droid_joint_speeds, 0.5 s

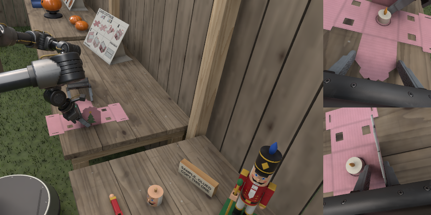R joints 99 -9 -122 115 -69 -39 22, 476 6 17, 57 12 -81, 22 -98 1, 31. L joints 45 56 -56 117 -56 -1 -122, 453 194 16, 15 -70 -70, -98 -21 0, 96. Torso joints 670. Base. Camera 513 -1007 819, 25 78 -57, 97 -24 10

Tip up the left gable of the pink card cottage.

[0.00, 0.00, 0.00, 0.00, 0.00, 0.00, 0.00, 0.72, 0.13, -0.01, 0.03, 0.11, -0.11, 0.01, 0.19, 0.21, 0.000, 0.000, 0.000, 0.000]
